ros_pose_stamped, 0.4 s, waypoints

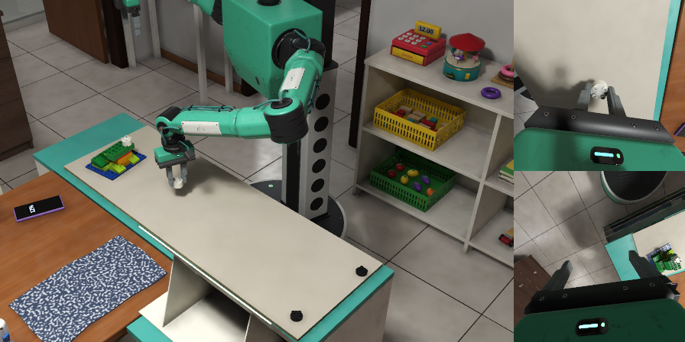R 403 -372 325, -1 0 -100, 0 100 0, 110. L 531 250 84, 0 1 -100, 100 -9 0, 30. Base. Camera 1081 1679 1224, -40 -70 -59, -86 51 -1
right_pose: {position: {x: 0.4033, y: -0.3724, z: 0.3252}, orientation: {x: 0.000, y: -1.000, z: 0.000, w: 0.005}}
right_gripper: {position: 0.1100}
left_pose: {position: {x: 0.5312, y: 0.2502, z: 0.0842}, orientation: {x: -0.737, y: -0.676, z: -0.004, w: 0.001}}
left_gripper: {position: 0.0302}
base: {forward: 0.0000, left: 0.0000, turn_left: 0.000}

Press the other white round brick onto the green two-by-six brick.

right_pose: {position: {x: 0.4038, y: -0.3731, z: 0.3243}, orientation: {x: 0.000, y: -1.000, z: -0.001, w: 0.005}}
left_pose: {position: {x: 0.5739, y: 0.1625, z: 0.1328}, orientation: {x: -0.673, y: -0.740, z: -0.003, w: 0.003}}
left_gripper: {position: 0.0002}
base: {forward: -0.0001, left: 0.0000, turn_left: 0.000}
